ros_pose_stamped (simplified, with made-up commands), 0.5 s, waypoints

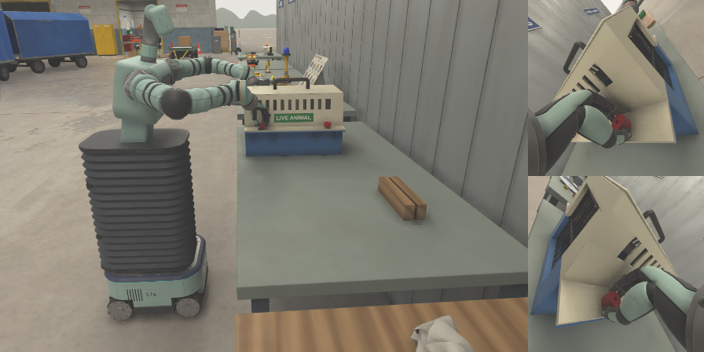R 524 -167 145, 16 16 -97, 68 70 23, 21, tips 12 21 104, 18 55 105, 3 55 105. L 537 169 145, 13 -20 -97, -53 81 -24, 21, tips 15 -22 104, 18 -57 105, 3 -56 105. Base. Camera 460 -1630 507, 4 93 -37, 100 -5 -2
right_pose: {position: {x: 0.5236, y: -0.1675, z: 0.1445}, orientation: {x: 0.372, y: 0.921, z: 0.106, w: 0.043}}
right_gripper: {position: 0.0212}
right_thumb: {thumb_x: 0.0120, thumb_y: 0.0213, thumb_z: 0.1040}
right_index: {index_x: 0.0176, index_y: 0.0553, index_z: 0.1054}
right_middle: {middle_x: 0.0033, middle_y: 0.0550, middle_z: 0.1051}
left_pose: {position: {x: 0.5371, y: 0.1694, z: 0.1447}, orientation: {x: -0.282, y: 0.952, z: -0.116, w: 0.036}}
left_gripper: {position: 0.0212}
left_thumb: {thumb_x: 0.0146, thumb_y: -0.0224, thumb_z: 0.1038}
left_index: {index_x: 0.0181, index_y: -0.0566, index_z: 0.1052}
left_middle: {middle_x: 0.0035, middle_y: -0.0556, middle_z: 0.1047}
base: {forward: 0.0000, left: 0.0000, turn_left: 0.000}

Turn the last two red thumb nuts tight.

right_pose: {position: {x: 0.5240, y: -0.1662, z: 0.1459}, orientation: {x: 0.499, y: 0.858, z: 0.104, w: 0.064}}
right_gripper: {position: 0.0075}
right_thumb: {thumb_x: 0.0145, thumb_y: 0.0349, thumb_z: 0.1002}
right_index: {index_x: 0.0168, index_y: 0.0443, index_z: 0.1018}
right_middle: {middle_x: 0.0035, middle_y: 0.0502, middle_z: 0.1033}
left_pose: {position: {x: 0.5380, y: 0.1702, z: 0.1445}, orientation: {x: -0.277, y: 0.953, z: -0.117, w: 0.036}}
left_gripper: {position: 0.0067}
left_thumb: {thumb_x: 0.0121, thumb_y: -0.0350, thumb_z: 0.1008}
left_index: {index_x: 0.0177, index_y: -0.0470, index_z: 0.1027}
left_middle: {middle_x: 0.0036, middle_y: -0.0516, middle_z: 0.1033}
base: {forward: 0.0001, left: 0.0001, turn_left: 0.000}
